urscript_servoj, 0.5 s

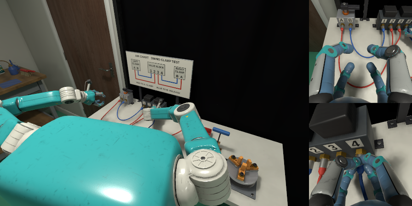R joints 84 7 -101 55 -150 56 80, 658 9 51, 84 -2 -55, -51 -37 -77, 4, tips 0 -2 120, 5 0 122, 0 15 122, -15 0 122. L joints 33 86 -34 129 -134 45 10, 501 326 217, 80 -24 -55, 19 -77 61, 37, tips 0 25 123, 25 0 123, 0 -25 123, -25 0 123. Torso joints 487. Base. Camera -197 -227 719, 80 24 -55, 27 -96 -4
servoj([1.4651, 0.1145, -1.7595, 0.9682, -2.6094, 0.9839, 1.4019]) # right
rq_move(247) # right
set_thumb([0.000, -0.002, 0.120]) # right
set_index([0.005, 0.000, 0.122]) # right
set_middle([0.000, 0.015, 0.122]) # right
set_ring([-0.015, 0.000, 0.122]) # right
servoj([0.5840, 1.4993, -0.5869, 2.2583, -2.3453, 0.7905, 0.1690]) # left
rq_move(180) # left
set_thumb([0.000, 0.025, 0.123]) # left
set_index([0.025, 0.000, 0.123]) # left
set_middle([0.000, -0.025, 0.123]) # left
set_ring([-0.025, 0.000, 0.123]) # left
set_torso([0.487])
set_base([0.000, 0.000, 0.0000])

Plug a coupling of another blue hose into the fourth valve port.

servoj([1.4753, 0.1318, -1.7553, 1.0072, -2.6067, 1.0005, 1.4074]) # right
rq_move(173) # right
set_thumb([0.000, -0.025, 0.123]) # right
set_index([0.025, 0.000, 0.123]) # right
set_middle([0.000, 0.028, 0.123]) # right
set_ring([-0.028, 0.000, 0.124]) # right
servoj([0.5839, 1.5001, -0.5864, 2.2593, -2.3455, 0.7908, 0.1698]) # left
set_middle([0.000, -0.026, 0.123]) # left
set_ring([-0.025, 0.000, 0.124]) # left
set_base([0.000, 0.000, 0.0003])
